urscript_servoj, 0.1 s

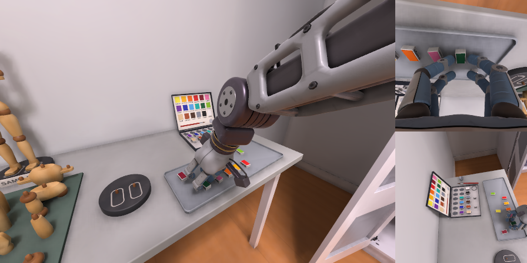R joints -41 -9 128 11 38 -115, 586 300 31, 23 36 -90, -84 54 -1, 23, tips 18 -19 147, 18 20 147, -18 19 146, -18 -19 147. Torso joints 26. Base. Head 18 24. Camera 300 219 303, 87 29 -40, 31 -95 0
servoj([-0.7077, -0.1581, 2.2263, 0.2003, 0.6550, -2.0034])
rq_move(209)
set_thumb([0.018, -0.019, 0.147])
set_index([0.018, 0.020, 0.147])
set_middle([-0.018, 0.019, 0.146])
set_ring([-0.018, -0.019, 0.147])
set_torso([0.026])
set_base([0.000, 0.000, 0.0000])
set_head([0.3183, 0.4128])

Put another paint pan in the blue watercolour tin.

servoj([-0.7069, -0.1508, 2.2336, 0.2037, 0.6405, -2.0090])
rq_move(228)
set_thumb([0.018, -0.015, 0.147])
set_index([0.018, 0.013, 0.146])
set_middle([-0.018, 0.014, 0.146])
set_ring([-0.018, -0.014, 0.146])
set_base([0.000, 0.000, -0.0006])
